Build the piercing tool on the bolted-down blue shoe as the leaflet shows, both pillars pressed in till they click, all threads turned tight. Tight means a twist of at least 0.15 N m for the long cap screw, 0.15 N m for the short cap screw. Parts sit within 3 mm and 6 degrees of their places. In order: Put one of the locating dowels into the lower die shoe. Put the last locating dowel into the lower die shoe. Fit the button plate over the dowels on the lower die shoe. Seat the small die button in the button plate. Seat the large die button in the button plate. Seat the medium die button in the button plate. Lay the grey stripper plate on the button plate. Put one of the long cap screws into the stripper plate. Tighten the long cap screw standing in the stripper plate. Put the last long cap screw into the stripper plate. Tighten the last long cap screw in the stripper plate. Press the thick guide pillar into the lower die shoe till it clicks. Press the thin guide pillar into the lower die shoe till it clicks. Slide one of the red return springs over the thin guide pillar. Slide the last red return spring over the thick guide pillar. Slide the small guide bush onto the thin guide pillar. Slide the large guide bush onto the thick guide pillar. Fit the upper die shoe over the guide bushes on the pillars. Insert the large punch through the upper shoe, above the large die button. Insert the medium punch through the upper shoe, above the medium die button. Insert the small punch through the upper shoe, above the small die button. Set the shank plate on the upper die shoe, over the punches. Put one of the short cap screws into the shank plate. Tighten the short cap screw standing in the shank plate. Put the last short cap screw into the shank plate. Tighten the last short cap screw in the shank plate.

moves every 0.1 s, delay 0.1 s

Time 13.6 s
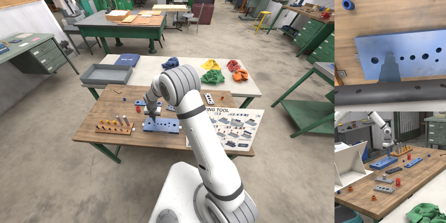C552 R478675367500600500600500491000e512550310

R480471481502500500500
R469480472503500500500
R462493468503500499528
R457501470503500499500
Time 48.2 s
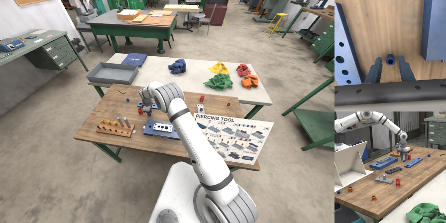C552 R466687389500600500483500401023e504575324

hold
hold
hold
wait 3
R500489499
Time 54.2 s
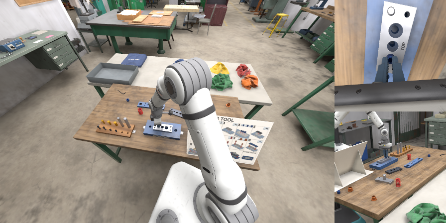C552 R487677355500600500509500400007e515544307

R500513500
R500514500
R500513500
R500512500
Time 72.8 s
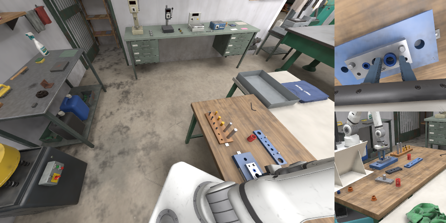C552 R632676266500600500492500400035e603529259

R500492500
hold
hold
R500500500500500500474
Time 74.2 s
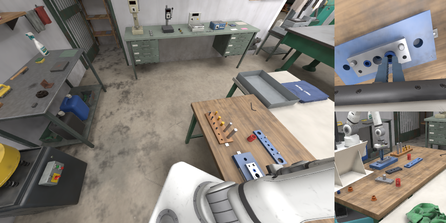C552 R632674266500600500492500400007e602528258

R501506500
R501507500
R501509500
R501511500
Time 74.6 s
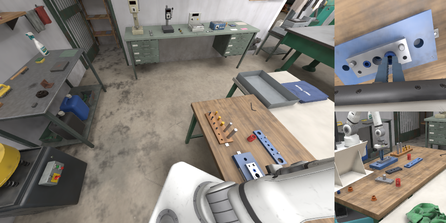C552 R632675267500600500492500400007e604529259

R502513500
R502513500
R502514500
R502515500
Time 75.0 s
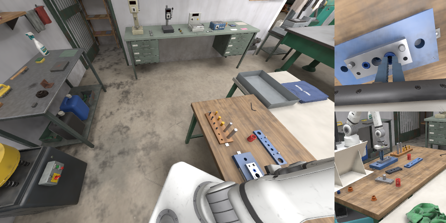C552 R632677267500600500492500400007e606530259

R502515500
R502514500
hold
hold
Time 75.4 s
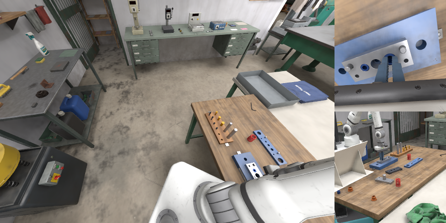C552 R632679267500600500492500400007e607531260

R502502500
R503491499500501500500
R508475496500507498500
R513461491499514496500
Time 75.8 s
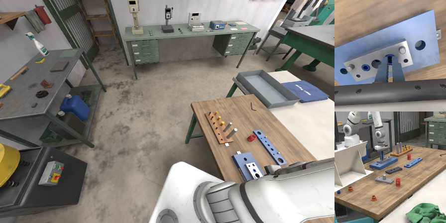C552 R633674266501600500488500401007e602528257

R521458484498521494500
R527461479498526492540
R531465477497529492540
R532466475496529493540
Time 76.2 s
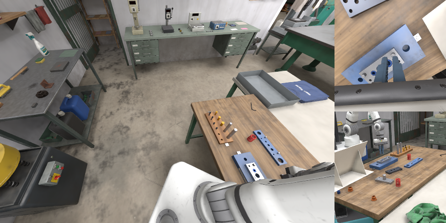C552 R644657258510599495454501411018e589521251

R533468474494528494540
R533468474494528494540
R532468474493529494540
R531468474493529494540
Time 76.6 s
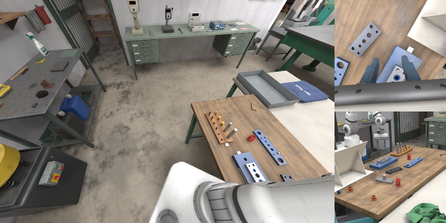C552 R658643246514597482421500438054e586519248

R530469475493527495540
R526472477493524497540
R519480483495518498538
R512488490497511499500
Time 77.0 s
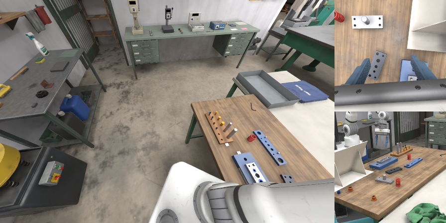C552 R668631237510595469405500469090e588520247

R505494495498505499500
hold
hold
hold
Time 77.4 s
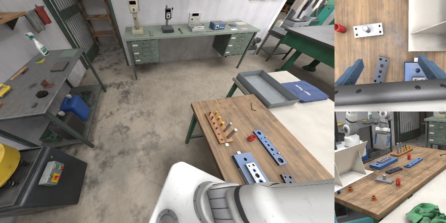C552 R670630236509594467404500474110e589521247

R500494500
R500485500
R500474500
R500466500
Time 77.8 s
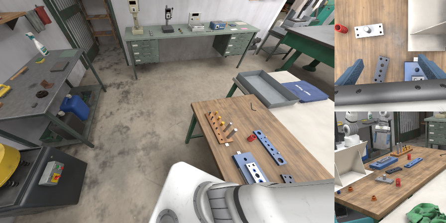C552 R670624236509594467404500473110e586519247

R500465500
R500467500
R500476500
R500486500
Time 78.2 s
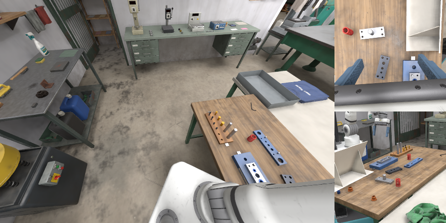C552 R670610236510594467404501473110e580517247

R501494500
hold
R500500500
hold
B500500499
B497500493
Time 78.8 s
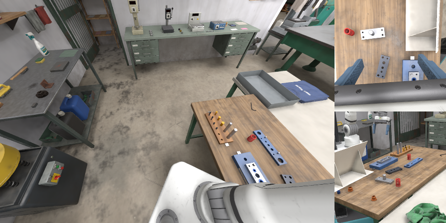C552 R670609236509594467404500473110e579517246

B491500481
R499499498 B484501464
B478500448
R500500498 B472501432
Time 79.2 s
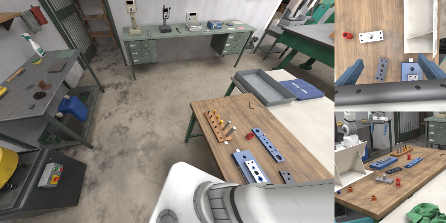C552 R670609236509594467404500473110e579517245

B468501417
B465502406
R499499499 B463502398
B462503389
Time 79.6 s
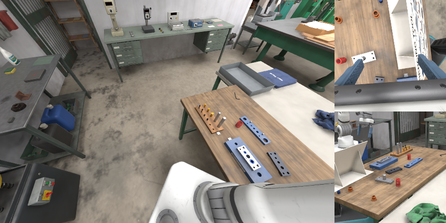C552 R670609235509594467404500473110e579517244

R500500499 B462504386
R499499499500501500500 B465503389
B467505392
B469508405
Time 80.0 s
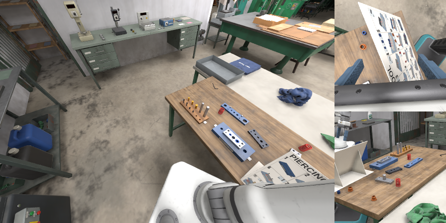C552 R670609235509594467403500474110e578517244

R495498499 B475506421
R500500502500499500500 B483504439
R506504504 B487509464
R496498502 B493510486
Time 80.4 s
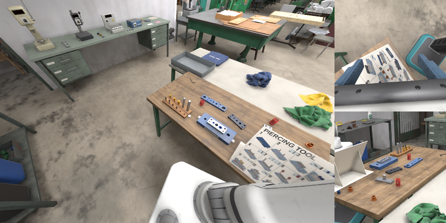C552 R669610235508594467404499474110e577518246

B503509489
B513509478
B524509459
B534507435
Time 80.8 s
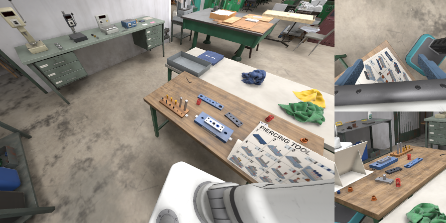C552 R669609236509594467404500474110e580517248

R500500499 B541505411
B545503395
B547502386
R498499498 B546499386
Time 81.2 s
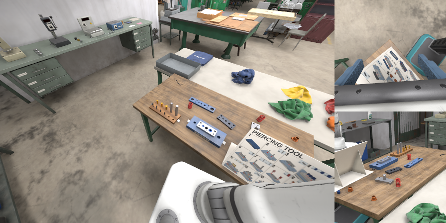C552 R670609235509594467404500474110e581517248

B541498395
B530500412
R497498499 B520499434
hold
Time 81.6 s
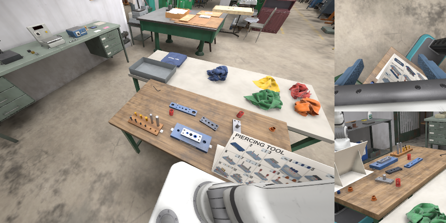C552 R670608235509594467404500474110e581517247

R503502502
hold
R497498500
hold
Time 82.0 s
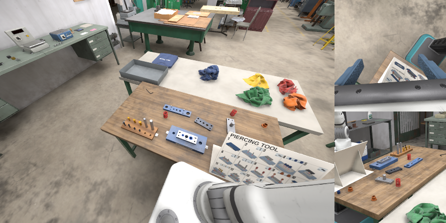C552 R670608236509594467404500474110e580517247

R502501502
hold
hold
hold
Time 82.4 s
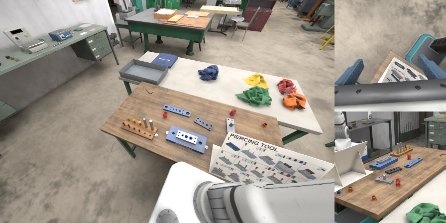C552 R670609236509594467404500474110e580517247

hold
R505501508500501500460 B500500500
R512502516500503500460
R520505528501506500460
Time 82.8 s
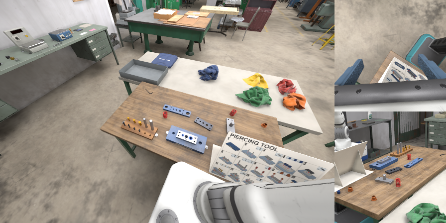C552 R671609238509594467403500475106e583518248

R524506538501507500460
R525506543501508500460
R524507546501508500465
R521507548501508500500
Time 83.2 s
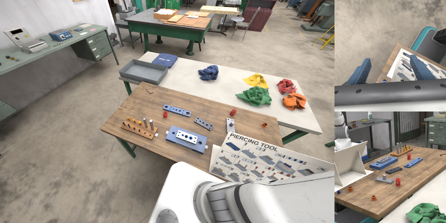C552 R681611254505595468401500486070e595524255

R516507550501508500500
R509507551501509500500
R503510550502508500500
R499520545502508500500
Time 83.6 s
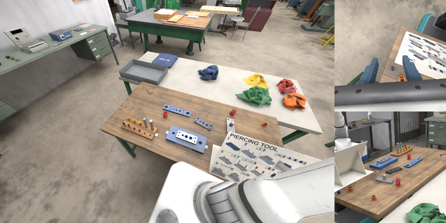C552 R687615276500595468400500498048e605531264

R496532537501508500500
R496543527501508499500
R496549519502508499500
R497551513502509500500
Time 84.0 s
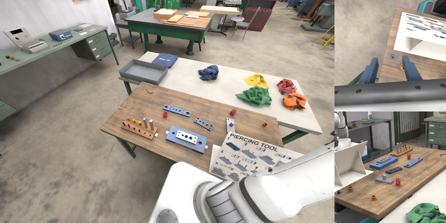C552 R686630290497595470401500510048e611538272

R498551510501509500500
R499552507501508500500
R498552506502508499500
R499553504502508499500
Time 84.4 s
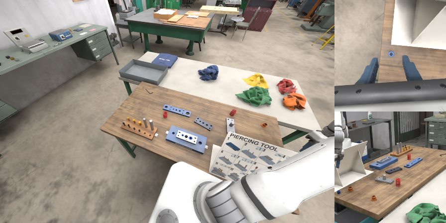C552 R685652294493596472403500523048e619547277

R499552503501508500500
R499550502501508500500
R499545501501507499500
R499533500501505499500
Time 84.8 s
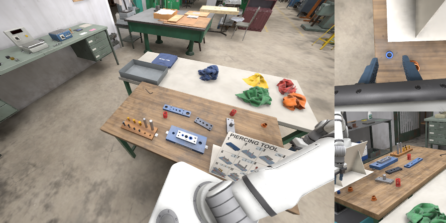C552 R684674296490596475406499534048e627559280

R500520500501503499500
R500509500
R500503500500501500500
hold
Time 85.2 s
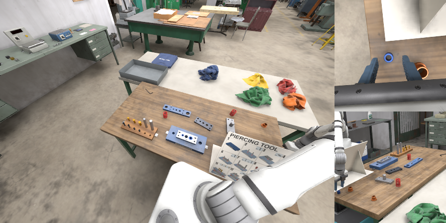C552 R684682296490597476408500538048e629562281

hold
hold
hold
R499499500
hold
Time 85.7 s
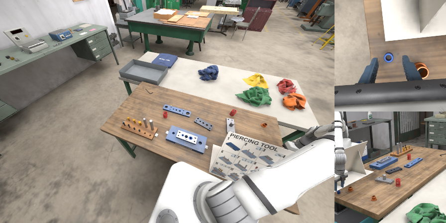C552 R684682296490597476408500539048e629562281

R500499500
hold
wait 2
R501505498
R503511497
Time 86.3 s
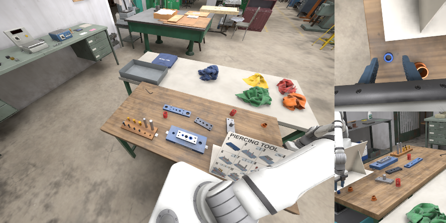C552 R684682296490597476408500539048e629562281

R502514497
R501512499
R499507500
R500502500
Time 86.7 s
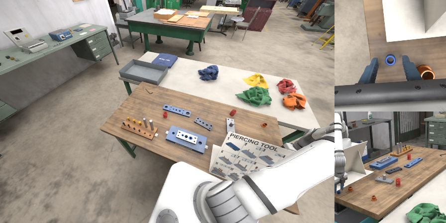C552 R685687295490597476408500539048e631566281

hold
R500500500500500500460
R500500500500500500460
R500500500500500500460
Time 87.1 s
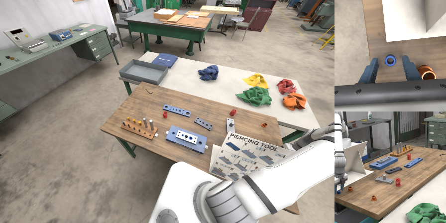C552 R685687295490597476408500539043e631566281

R500499500500500500460
R500499500500500500466
hold
hold
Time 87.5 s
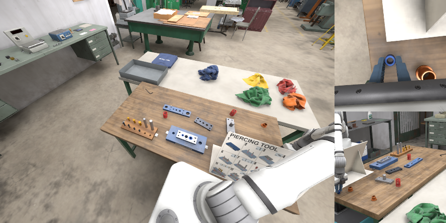C552 R685687295490597476408500539021e631566281

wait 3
R499490500
R499479500500499500500
R496466502500494500500
R491458506500489500500
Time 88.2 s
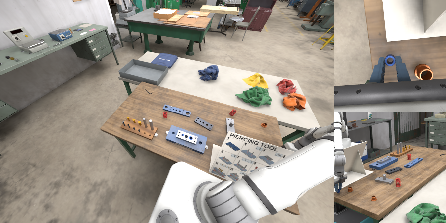C552 R685682295490597476407500537021e628560280

R482456513500486500500
R472462518500484501500
R463472524500483501500
R458482528500482500500
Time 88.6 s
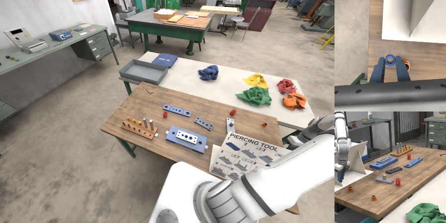C552 R676664301496597475401500516021e615546282

R456488530500482500500
R456491530500483500500
R455493529500483501500
R455493529500483501500
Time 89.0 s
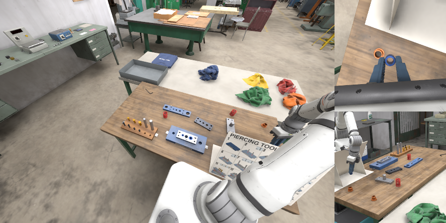C552 R657660314503597474401501490021e601538287

R454493528500483501500
R453493527500483500500
R452492524500482500500
R451492521500482501500
